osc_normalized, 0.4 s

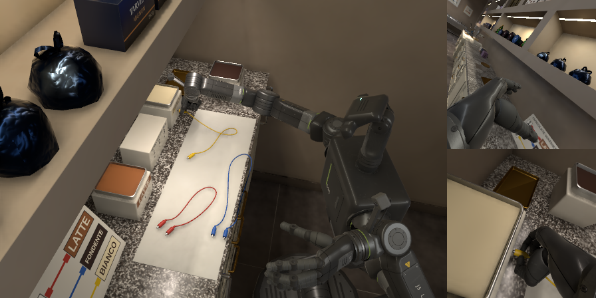R 600 -562 935, 36 19 -91, -31 -90 -31, 2, tips 17 34 106, 18 57 108, 6 45 63, -10 43 56, -22 41 51. L 366 379 1397, 92 -35 -16, -38 -90 -21, 96, tips 15 12 123, 21 -106 124, 4 -106 125, -13 -107 122, -28 -104 102. Base. Camera 518 755 2046, -6 -70 -71, -100 4 4

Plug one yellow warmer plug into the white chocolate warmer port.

[0.020, -0.004, 0.006, 0.000, 0.000, 0.000, 0.99, 0.000, 0.000, 0.000, 0.000, 0.000, 0.000, 0.000, 0.000, 0.000, 0.000, 0.000, 0.000, 0.000, 0.000, 0.000, -0.006, 0.001, 0.001, 0.000, 0.000, 0.000, -1.00, 0.000, 0.000, 0.000, 0.000, 0.000, 0.000, 0.000, 0.000, 0.000, 0.000, 0.000, 0.000, 0.000, 0.000, 0.000, 0.000, 0.000, 0.000]
